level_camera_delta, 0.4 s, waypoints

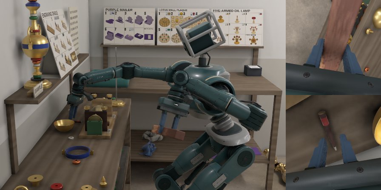R -374 634 1950, -24 97 -3, -22 -8 -97, 27. L 92 497 1350, -27 90 -34, -92 -34 -18, 36. Base. Camera 1420, 0 25 97, 100 -1 0

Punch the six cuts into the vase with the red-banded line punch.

R488524506509495497500 L500499500500500500464 B500500500
